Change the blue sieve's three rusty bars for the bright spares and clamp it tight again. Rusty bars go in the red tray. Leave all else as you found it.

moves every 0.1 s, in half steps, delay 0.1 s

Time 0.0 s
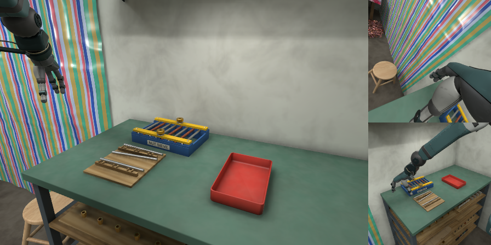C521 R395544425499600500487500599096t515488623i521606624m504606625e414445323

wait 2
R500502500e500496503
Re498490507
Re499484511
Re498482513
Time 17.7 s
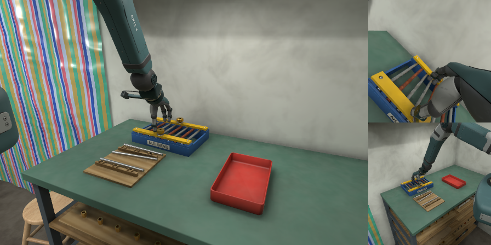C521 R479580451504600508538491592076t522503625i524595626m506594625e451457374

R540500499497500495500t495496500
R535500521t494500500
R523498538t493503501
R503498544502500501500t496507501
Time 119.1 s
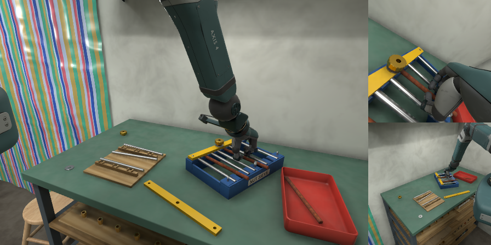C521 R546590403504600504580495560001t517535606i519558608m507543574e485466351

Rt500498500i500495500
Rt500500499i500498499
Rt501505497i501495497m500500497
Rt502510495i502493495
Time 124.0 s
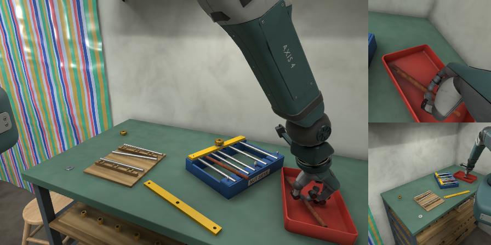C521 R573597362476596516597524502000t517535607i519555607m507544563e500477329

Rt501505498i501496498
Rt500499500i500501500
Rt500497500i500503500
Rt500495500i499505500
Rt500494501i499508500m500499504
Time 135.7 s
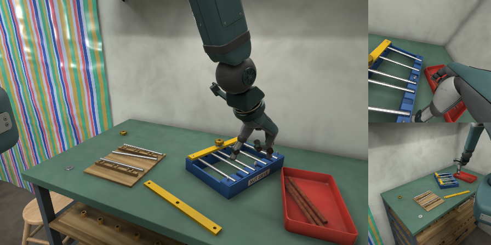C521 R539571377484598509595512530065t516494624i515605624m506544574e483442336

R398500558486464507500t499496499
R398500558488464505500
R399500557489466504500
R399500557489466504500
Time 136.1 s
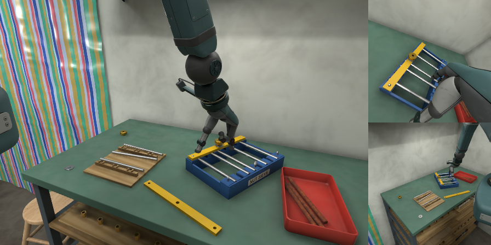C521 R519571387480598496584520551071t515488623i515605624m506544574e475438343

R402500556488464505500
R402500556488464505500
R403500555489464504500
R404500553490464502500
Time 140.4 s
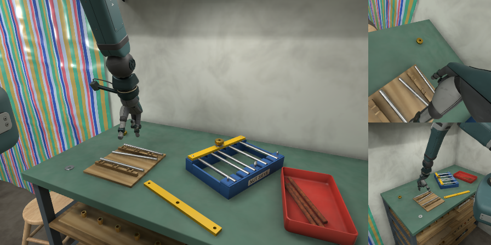C521 R453577422493594467524534591071t515488623i515605624m506544574e441442370

R435500535500486500500
R461500519500492500500
R484500507
hold
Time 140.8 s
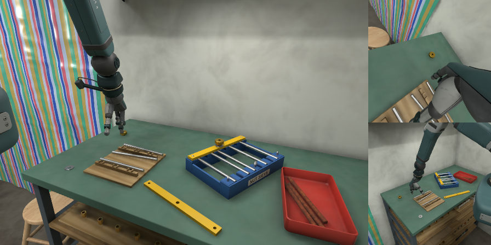C521 R440577429496594466514535593071t515488623i515605624m506544574e433444373

hold
R497516500
R496532502
R496542502500498500500
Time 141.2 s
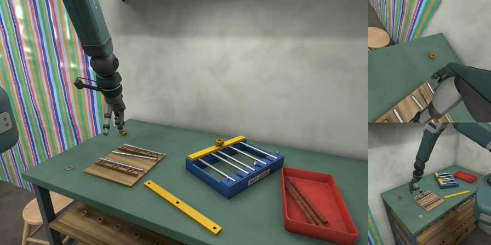C521 R439578429496594466514534593071t515488623i515605624m506544574e433444373

R497538503
R499532502
R504524498
R518512491500504500500
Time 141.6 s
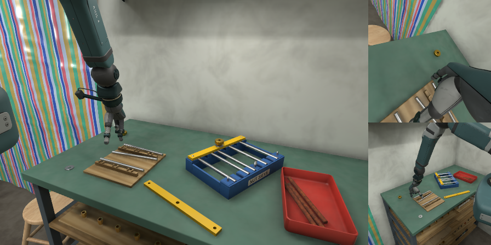C521 R439586429496594466513535593071t515488623i515605624m506544574e433451377

R531504481500508500500
R539500478502510501500
R542500475500510500500
R543500476500510500500
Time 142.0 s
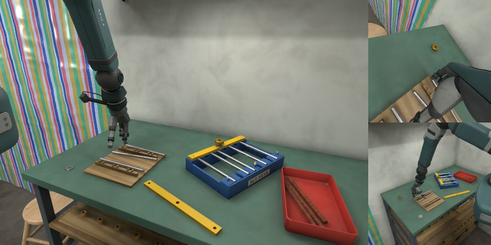C521 R444588427495594466518534592071t515488623i516606624m506544574e437451376

R543500476500510500500
R543500476500510500500
R543500476500510500500i499500500
R543500476500510500500
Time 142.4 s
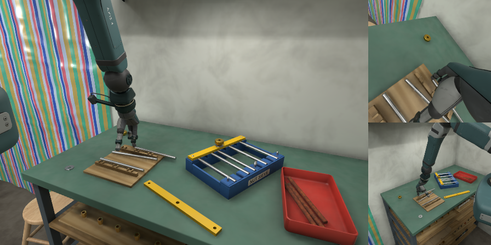C521 R452588422492594467524534591071t515488623i516606624m506544574e442450374

R539500478500510500500
R527500486
R512498495
R499492502
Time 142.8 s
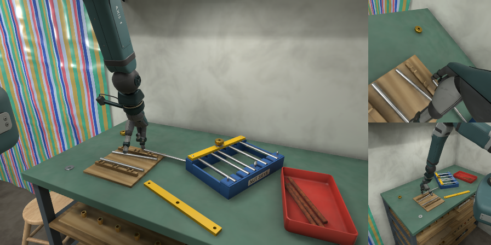C521 R459588418490594467530534589071t515488623i515606624m506544574e446449372

R492484504
R495464503
R496448502
R498460499
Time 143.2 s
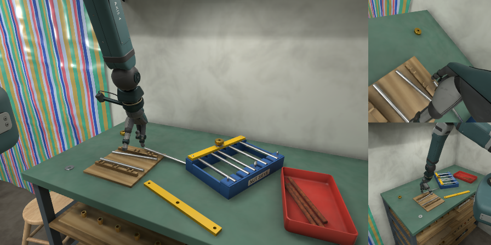C521 R459584418490594468530534589071t515488623i515606624m506544574e446446371

R500484500
hold
hold
hold
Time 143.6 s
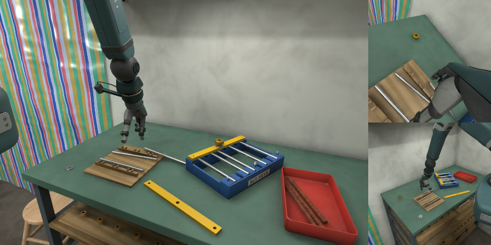C521 R459579418490594467530534589071t515488623i515606624m506544574e445442369

hold
hold
hold
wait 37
R497478500500498500500
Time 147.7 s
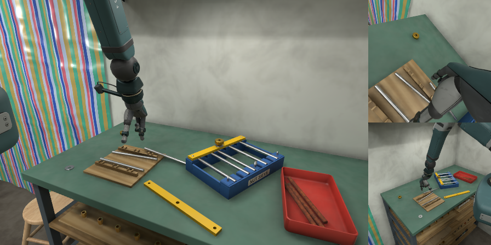C521 R459579418490594467530534589071t515488623i515606624m506544574e445442369

R491458498
R468458495500492500500
R442470491500488500500
R418486489500482500500i501500500
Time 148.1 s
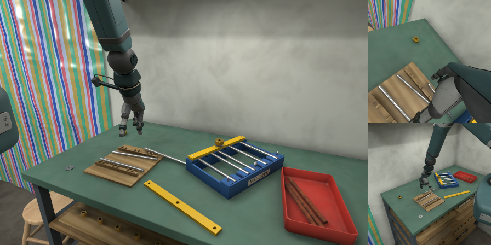C521 R456573418491594467528534590071t515488623i515606624m506544574e442437366

R409496487500480500500
R406504485500478500500
R412508487500480500500
R440524492499486502500
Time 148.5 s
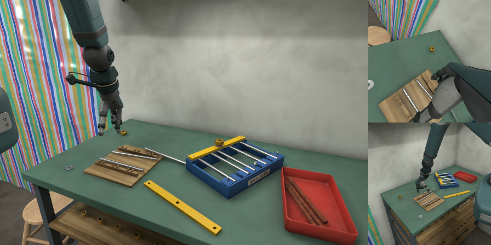C521 R437572415497594467513533593070t515488623i516603625m506544574e431434366

R468538497
R489530501
hold
hold
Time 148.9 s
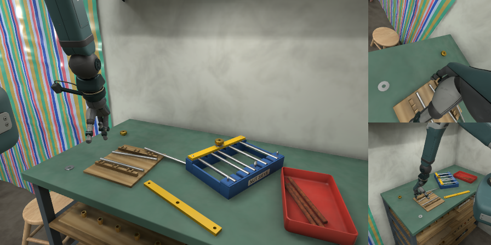C521 R431577414498594466509534593070t515488623i516603625m506544574e429437369

R498500499
hold
hold
hold
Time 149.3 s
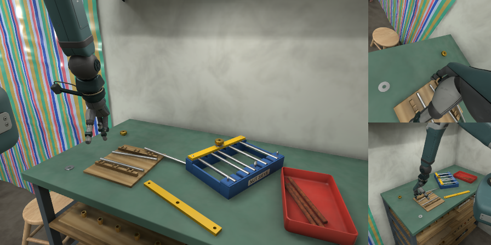C521 R431578414498594466509534594070t515488623i516603625m506544574e429437369

hold
hold
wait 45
R528500492500506500500
R557500482500514500500
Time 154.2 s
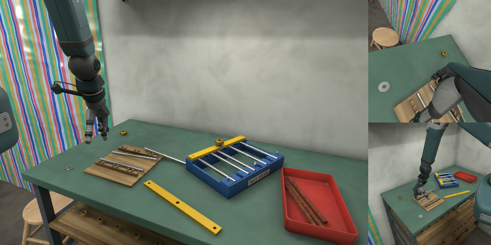C521 R431578414498594466509534594071t515488623i516604624m506544574e429437369

R580500473500520500500
R591500469500524500500
R596500468500526500500
R599500468500526500500
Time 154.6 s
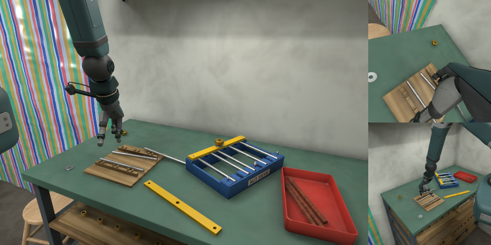C521 R445578409493594467521534592071t515488623i516604624m506544574e437437367

R599500468500524500500
R598498467500524500500
R587498470500522500500
R573500475500518500500
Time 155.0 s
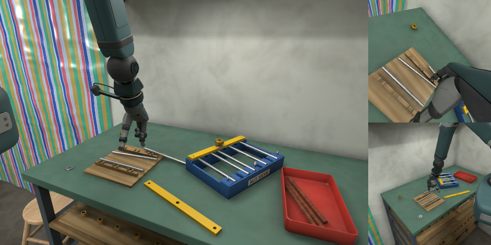C521 R464578403487594468537534586071t515488623i516604624m506544574e449437363

R547500484500510500500
hold
R504500498
hold
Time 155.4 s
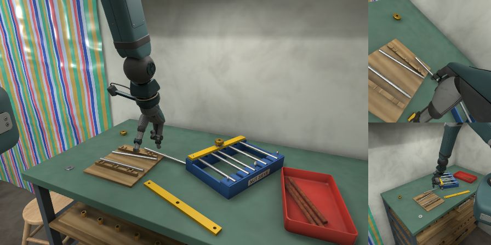C521 R474577400485594469545534583071t515488623i516604624m506544574e455437360

hold
hold
R501516498
R504534498500502500500
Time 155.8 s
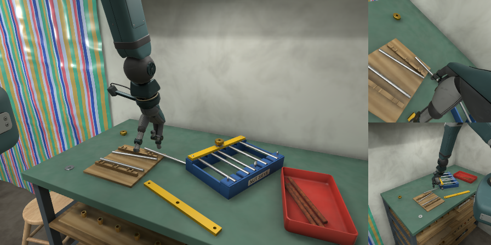C521 R474578400485594469545534583071t515488623i516604624m506544574e455438361

R504542498
R504538501
R502530501
R497524500
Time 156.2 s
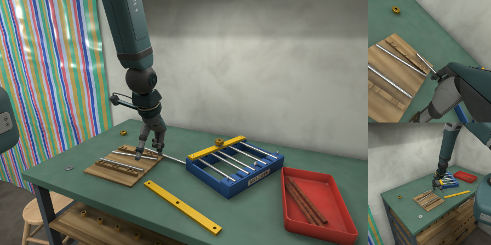C521 R475585399484594469545534582071t515488623i516604624m506544574e457443363

R483514504501496498500
R468504507500492500500
R460500511500490500500
R457500514500488500500i500502499
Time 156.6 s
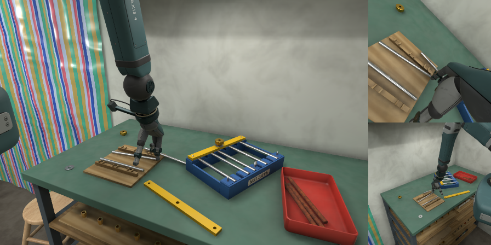C521 R472588400485594469543534583071t515488623i516604624m506544574e456445366

R459500512500488500500
R457498511500488500500
R455500510500490500500i500504498
R454500511500490500500
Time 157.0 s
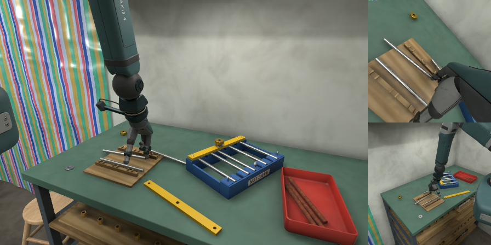C521 R463588402488594468536534587070t515488623i515602625m506544574e451445368

R457500511500490500500
R460500511500490500500i500505498
R474500507i500506498
Ri500506498
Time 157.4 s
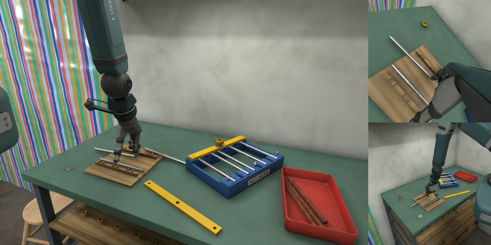C521 R455588405490594467530534589070t515488623i515602625m506544574e446445370

R501494498i500504498
R507484498
R507462498500502500500i500499500
R504446498i500499501
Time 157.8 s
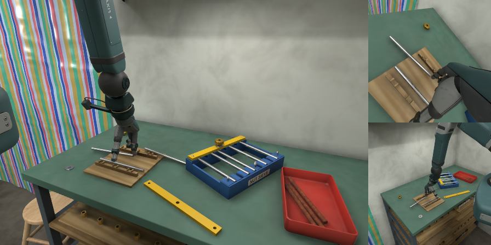C521 R454587405491594467529534589072t515488623i515607623m506544574e445443370

R502460501
R500484500
hold
hold
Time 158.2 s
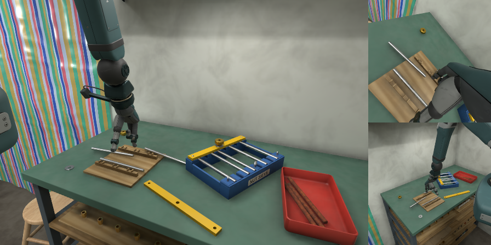C521 R455579405490594468530534589072t515488623i515606623m506544574e444437366

hold
hold
hold
hold
hold
